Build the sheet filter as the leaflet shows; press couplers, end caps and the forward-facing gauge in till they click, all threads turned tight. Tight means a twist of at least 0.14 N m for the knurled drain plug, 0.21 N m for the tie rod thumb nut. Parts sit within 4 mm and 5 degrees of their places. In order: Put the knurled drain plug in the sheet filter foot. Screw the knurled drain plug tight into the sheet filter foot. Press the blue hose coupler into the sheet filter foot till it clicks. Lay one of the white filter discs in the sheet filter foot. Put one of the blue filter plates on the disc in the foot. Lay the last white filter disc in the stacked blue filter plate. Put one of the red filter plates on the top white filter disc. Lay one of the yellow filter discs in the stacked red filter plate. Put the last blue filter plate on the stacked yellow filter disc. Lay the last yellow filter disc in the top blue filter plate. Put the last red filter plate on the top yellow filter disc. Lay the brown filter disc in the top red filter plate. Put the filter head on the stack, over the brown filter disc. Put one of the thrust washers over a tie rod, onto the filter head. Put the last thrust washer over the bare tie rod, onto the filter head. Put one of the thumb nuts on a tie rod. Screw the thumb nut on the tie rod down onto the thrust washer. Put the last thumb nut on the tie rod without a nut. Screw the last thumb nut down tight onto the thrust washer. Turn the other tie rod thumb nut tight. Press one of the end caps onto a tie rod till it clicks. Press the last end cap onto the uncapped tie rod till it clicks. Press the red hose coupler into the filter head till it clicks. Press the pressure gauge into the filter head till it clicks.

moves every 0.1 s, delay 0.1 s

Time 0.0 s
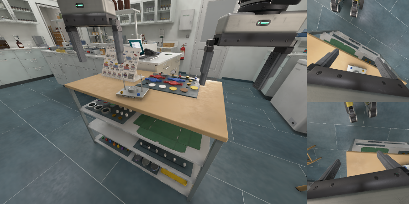C532 R541528305500600500402500520110e593506268 L458518327500600500402500520110e406497290 E511532

hold
R500498500 L500498500
R500491500e500491500 L500491500e500491500
R500483500e500482500 L500483500e500482500
R500476500e500477500 L500476500e501477500
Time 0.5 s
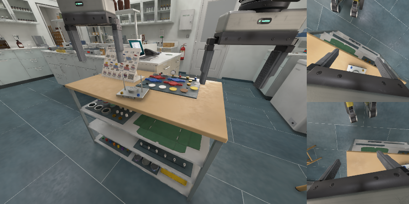C532 R541527305500600500402500520110e593507268 L458518327500600500402500520110e406498289 E511532

R500473500e498476500 L500473500e502477500
R500475500e498477500 L500475500e502477500
R500479500e500479500 L500479500e500479500
R500481500e501480500 L500480500e499480500
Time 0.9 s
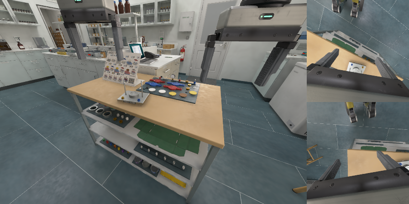C532 R541526305500600500402500520110e593506268 L458517327500600500402500520110e407497289 E511532

R500481500e501480500 L500481500e499480500
R500484500e502482500 L500485500e498481500
R500492500e502489500 L500492500e497488500
hold
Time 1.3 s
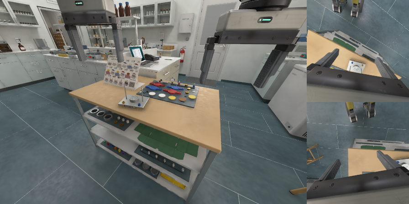C532 R541528305500600500402500520110e593506268 L459518327500600500402500520110e407497290 E511532

hold
hold
hold
hold
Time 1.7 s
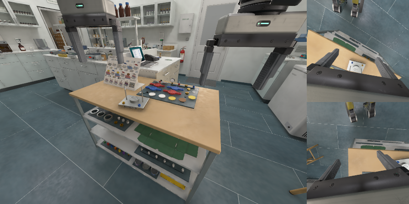C532 R541528305500600500402500520110e593506268 L458519327500600500402500520110e406497290 E511532

B502500506
B506500517
B511500532
R499500501 L499500501 B515501546
R499500501 B519501557
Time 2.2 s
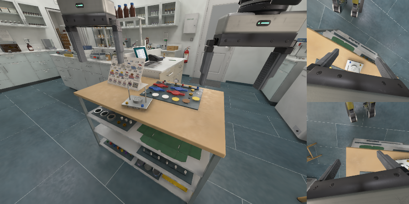C532 R541528305500600500402500520110e593506268 L458518327500600500402500520110e406497290 E511532

L498500500 B522501566
R499500501 B524501571
B524502573
B524502572
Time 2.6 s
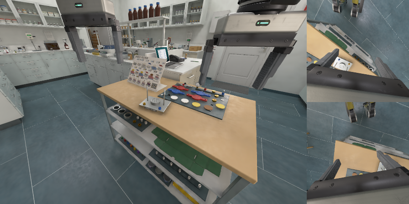C532 R540528305500600500402500520110e593506268 L458518327500600500402500520110e406497289 E511532

B522502569
B520501562
B517501552
B513500539
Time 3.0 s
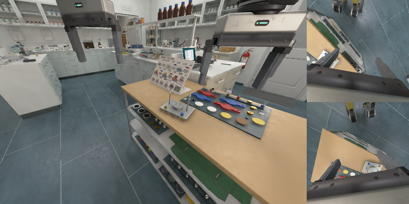C532 R540528305500600500402500520110e592506271 L458519327500600500402500520110e405497289 E511532

R501500499 L501500500 B508500526
B504500512
B507500509
R501500500 L501500500 B516500518
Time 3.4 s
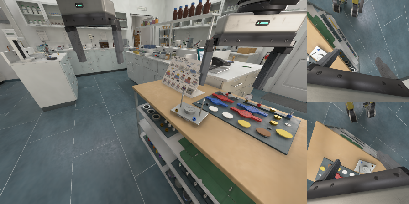C532 R541528305500600500402500520110e593506269 L458518327500600500402500520110e406497290 E511532

B529501535
R499501503 L499501502 B542502549
B551503560
L499501501 B557503567
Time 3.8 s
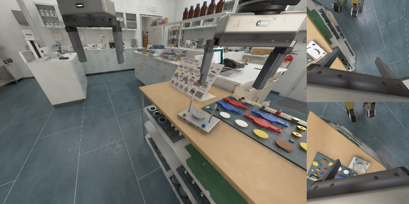C532 R541528305500600500402500520110e593506268 L458518327500600500402500520110e406497290 E511532

B560504572
B561504572
B558504569
B552503562
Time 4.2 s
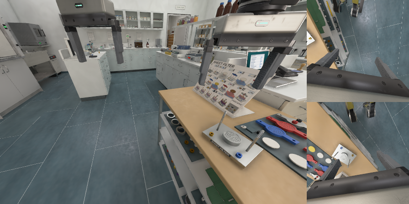C532 R541528305500600500402500520110e593506268 L458519327500600500402500520110e406497289 E511532

B543502553
B533502540
B521501525
R500499498 L501499499 B509500510
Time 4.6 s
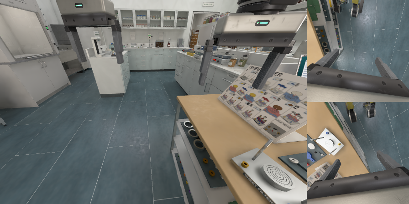C532 R541528305500600500402500520110e593506268 L458519327500600500402500520110e406497289 E511532

R501499497
hold
hold
hold
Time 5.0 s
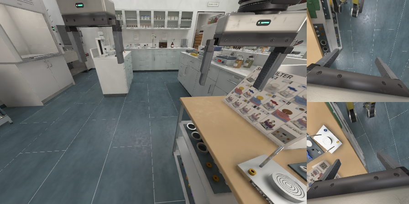C532 R541528305500600500402500520110e593506268 L458518327500600500402500520110e406497290 E511532

hold
hold
E493500
E473502
E443503
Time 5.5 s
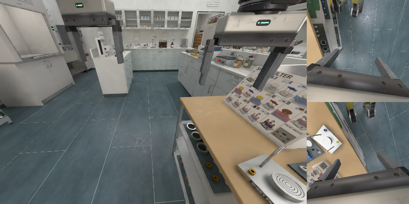C532 R540528305500600500402500520110e593506268 L458519326500600500402500519110e406497289 E511532

E411505
E382507
E360508
E349508
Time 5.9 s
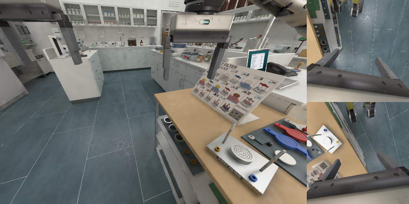C533 R513528315500600500401500488110e575505297 L428518310500600500401500487110e391496258 E492533

E349508
E361508
E383507
E413505
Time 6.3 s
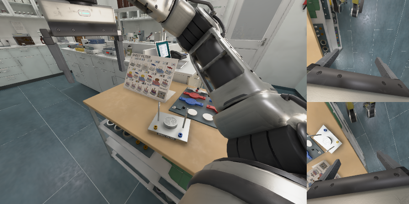C535 R456527308500600500428500431110e516505331 L391517253500600500428500431110e392495189 E456535

E448503
hold
hold
hold
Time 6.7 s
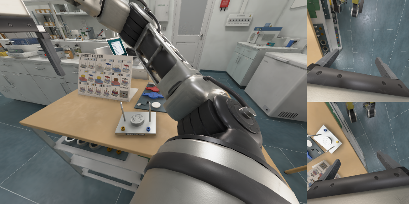C536 R433526293500600500451500413110e484504332 L388517221500600500452500412110e408495160 E439536

hold
hold
hold
R500495500500503500460
R501491501500506500460e504491497
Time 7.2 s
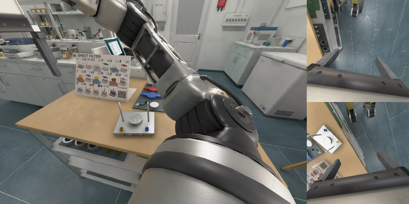C536 R433526293500600500452500412107e483504332 L388517220500600500453500412110e408495160 E438536

R506494507499510499460e513489501
R511501514499513499470e521491507
R515506521499516499500e528492510
R517508523499517498500e532493511
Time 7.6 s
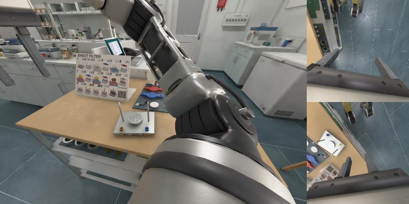C536 R436525297501600499438500421040e488501333 L388517220500600500453500412110e408495160 E438536

R516508522499517498500e529495509
R513508519499515499500e526497507
R511507516499513499500e522498505
R511506515499512499500e519501506
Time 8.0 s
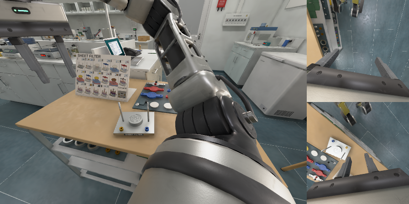C536 R442528306502600497421500438040e501498337 L388517220500600500453500412110e408495159 E438536

R514508518499514499500e520506509
R516510522498517499500e523511511
R517511525498519499500e524513511
R518510525498519499500e524514510
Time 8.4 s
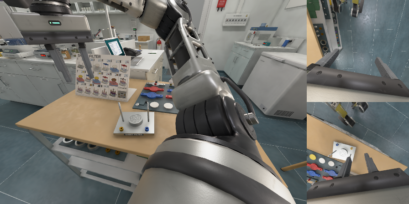C536 R449532314502600494409500458040e510501340 L388517220500600500453500412110e408495159 E438536

R518510524498519499500e524514509
R518511523499519499500e524514507
R518511523499519500500
R517510523498519500500
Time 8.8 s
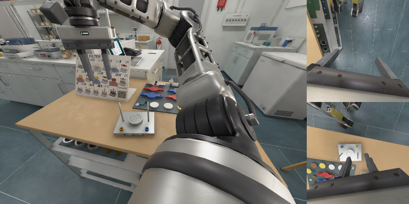C536 R456537324501600491401500486040e520507344 L388517220500600500453500412110e408495159 E438536

R514508520498515500500
R511507516499512499500
R512507514499512499500
R513508516499514500500
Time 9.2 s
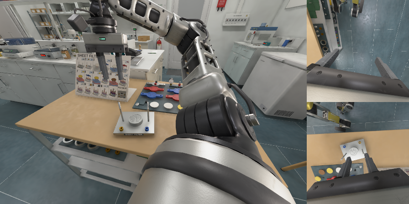C536 R462540332499599488400500508040e528513346 L388517220500600500453500412110e408495160 E438536

R516509520499516501500
R518510522498518500500
R519511523498519500500
R519511523498519501500
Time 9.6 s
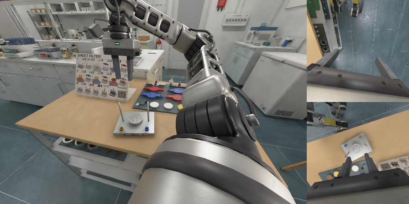C536 R471545342495599486407500536040e539522346 L388517220500600500453500412110e408495160 E438536

R520511522499519501500
R520510521499519501500
R519510520499519501500
R519510520499517501500
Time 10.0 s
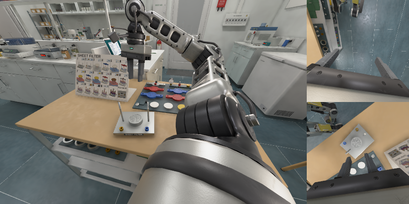C536 R478549350489598486418500558040e545528345 L388517220500600500453500412110e408495160 E438536

R516508516499513500500
R512506512499511500500
R513507513499513501500
R518509517499516501500
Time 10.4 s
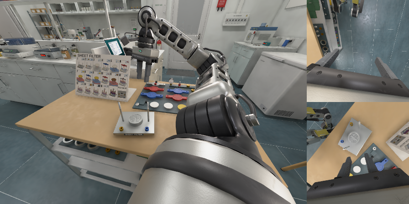C536 R485552357486598487432500573040e551534344 L388517220500600500453500412110e408495160 E438536

R521511520499518501500
R521511521499519502500
R521511521499519502500
R521511521499519502500
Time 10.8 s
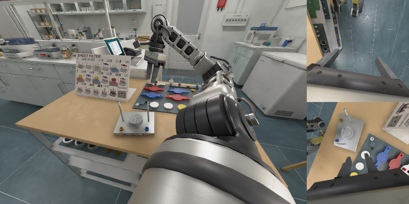C536 R494557365480597489454500589040e557541341 L388517220500600500453500412110e408495160 E438536

R521511521500519502500
R521510521500519501500
R519509519500517501500e511503492
R516509516500514501500e511501492
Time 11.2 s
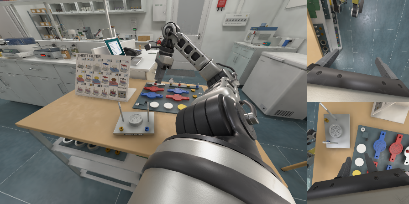C536 R503561374475597495481500598040e561547337 L388517220500600500453500412110e408495160 E438536

R514508514500512501500e511498492
R514506514500512502500e509499493
R517508517500515502500e510500492
R520510520501517502500
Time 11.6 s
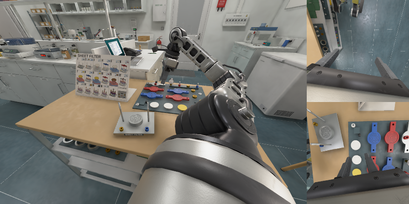C536 R509565381472596500501500600040e566547334 L388517220500600500453500412110e408495159 E438536

R522511522501519501500
R522510522501519502500
R522511522500519502500
R522511522500519502500
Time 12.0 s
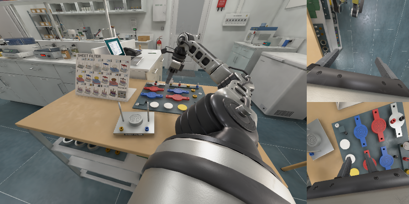C536 R519569390471595509528500596040e570547330 L388517220500600500453500412110e408495160 E438536

R522511522501519501500e503505496
R522510521502519501500
R517508517501515501500
R514507513501511501500
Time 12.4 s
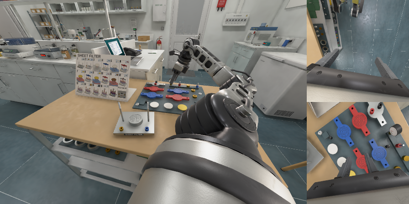C536 R528574399472594518554500584040e571549329 L388517220500600500453500412110e408495160 E438536

R514507514501512501500
R518508517501515501500
R521510520502517501500
R523511521502519501500e499504500
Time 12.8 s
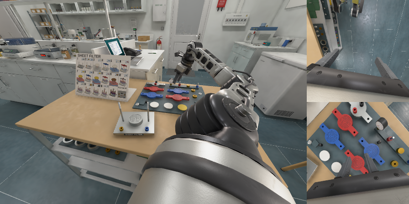C536 R535577406475594524569500572040e572549328 L388517220500600500453500412110e408495160 E438536

R524511521502520501500
R523510522502519502500
R524510522502519501500
R524510522502519501500
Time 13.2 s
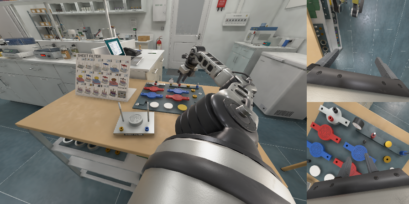C536 R545582415481593533587501550040e571549328 L388517220500600500453500412110e408495160 E438536

R524511522502519500500
R524511522502519500500
R524511521503519500500e492498508
R524510521503519500500e489499510
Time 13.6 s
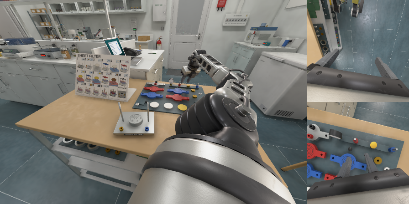C536 R556587424491592539597500523040e569547331 L388517220500600500453500412110e408495160 E438536

R524510521502519500500
R522510520502518500500
R517508516502515500500
R512505511502510500500
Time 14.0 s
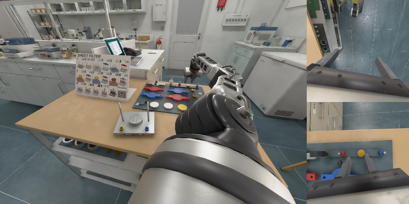C536 R567591433502590543600500494040e561544338 L388517220500600500453500412110e408495160 E438536

R506502505501505500500
hold
R500500500
hold
hold
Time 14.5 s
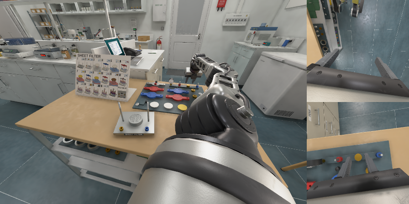C536 R568592435504590544599500489040e560543339 L388517220500600500453500412110e408495160 E438536

hold
R501500500
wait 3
R498509501
R498517503
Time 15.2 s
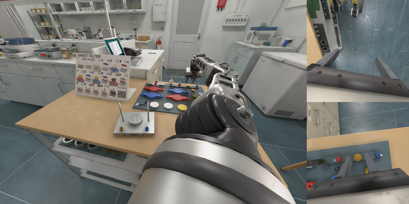C536 R569592434504590544599500489040e560543339 L388517220500600500453500412110e408495160 E438536

R499519503
R499516501
R500509500
R500503500
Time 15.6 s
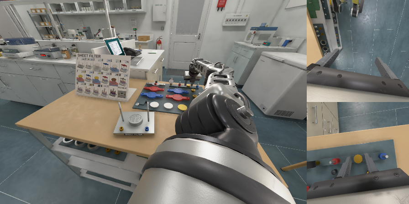C536 R568599435505590544599500489040e557543340 L388517220500600500453500412110e408495160 E438536

hold
hold
R500500500500500500460
hold
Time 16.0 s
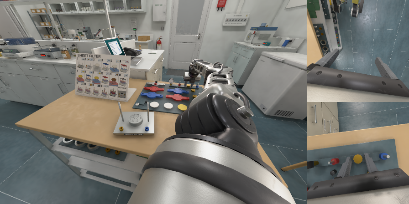C536 R568600435504590544599500489039e557543340 L388517220500600500453500412110e408495160 E438536

hold
hold
R500498500
R500491500500499500500
R497484498
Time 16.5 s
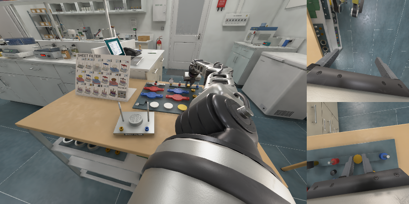C536 R568600435504590544599500489024e557543340 L388517220500600500453500412110e408495160 E438536

R487479491499498500500
R478477484500497500500
R477480482e520512485
R480488484500498500500
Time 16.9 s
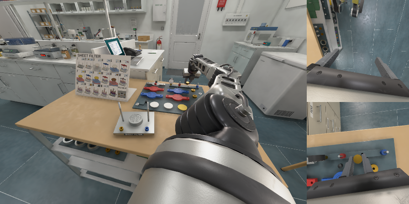C536 R563591432503590543600500492024e563544336 L388517220500600500453500412110e408495160 E438536

R477493483500498500500
R472494479500498500500
R465492475500497500500
R460491471499496500500e508506491
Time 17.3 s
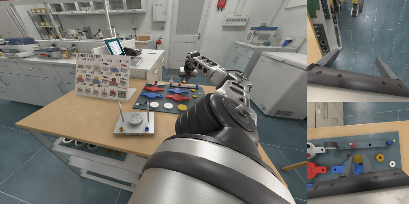C536 R551587423502590544600500495024e570548329 L388517220500600500453500412110e408495160 E438536

R464492474499497500500
R472493480499498501500
R476495482499498501500
R474494481499497500500
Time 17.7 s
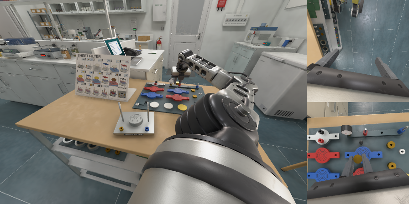C536 R538583414501590544600500499024e572549328 L388517220500600500453500412110e408495160 E438536

R467492477500497500500e499500501
R461490472500497500500e497501503
R464490473500497500500e496500504
R471492478499497500500
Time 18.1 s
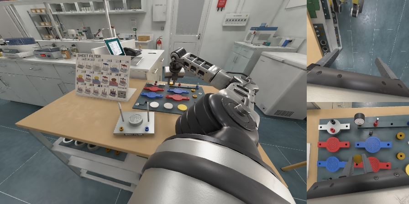C536 R524580404499590544600500503024e572549328 L388517220500600500453500412110e408495160 E438536

R475494482499498501500
R475494482500498501500
R469492478500497500500
R462490472500496500500
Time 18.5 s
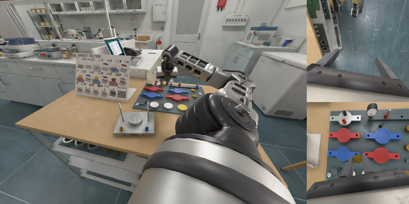C536 R512577395497590544600500507024e570548330 L388517220500600500453500412110e408495160 E438536

R463491472499497500500
R469492477499498500500
R475494482500498500500
R477494483500498500500
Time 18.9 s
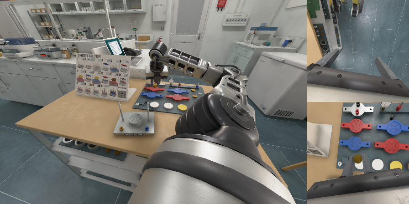C536 R497573384495590543599500511024e565544335 L388517220500600500453500412110e408495160 E438536

R472492479500497500500
R463490473500497500500
R462491472500497500500
R467492476499497500500
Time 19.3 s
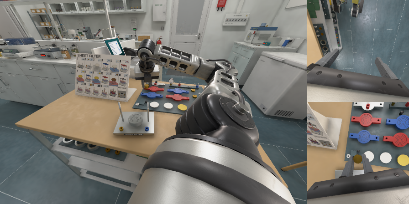C536 R485570375494590544599500515024e557539341 L388517220500600500453500412110e408495160 E438536

R474493480499497500500
R479494483
R478493476500498501500e480488506
R474491464500497501500e474483507
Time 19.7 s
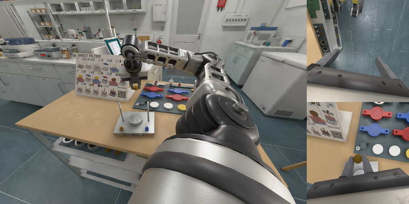C536 R472567366492590543598500518024e547534345 L388517220500600500453500412110e408495160 E438536

R476490457500496500500e472480506
R482491456500496499500e473483505
R489493463
R494497473499498500500
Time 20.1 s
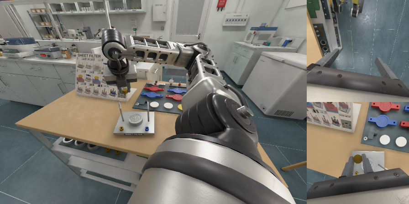C536 R463563349490590543597500523024e536527348 L388517220500600500453500412110e408495160 E438536

R495505474
R494514467500498500500
R494528466500496500500
R496541473500496500500
